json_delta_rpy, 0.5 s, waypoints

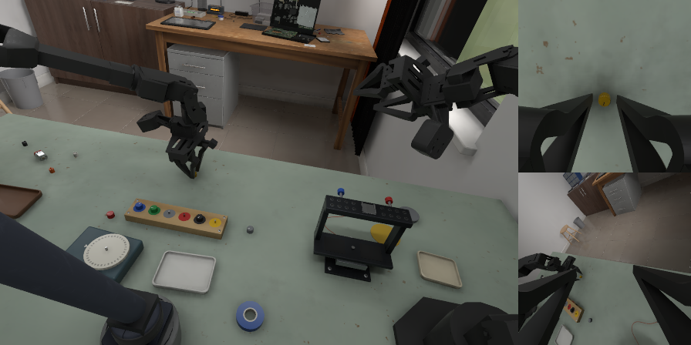R 386 -284 253, 53 65 -55, 41 -76 -50, 66. L 374 65 16, 0 -1 -100, -100 2 0, 28. Camera -152 -152 467, 78 8 -62, 17 -98 9

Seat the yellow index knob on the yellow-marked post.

{"left": {"position": {"x": -0.7, "y": 0.6, "z": -1.4}, "rotation": {"roll": 0.1, "pitch": 0.2, "yaw": 0.1}, "grip": 0.21}}
